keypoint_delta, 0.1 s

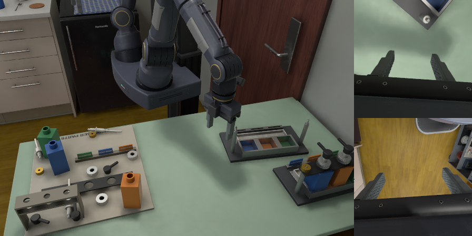R -461 470 1425, 0 100 0, 47 0 -88, 110. L 140 633 742, 1 100 0, 66 -1 -75, 70. Base. Camera 775, 0 62 78, 100 -1 0

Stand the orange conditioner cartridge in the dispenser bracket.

R500500500500500500500500500 L452496466508501511488500490 B500500500
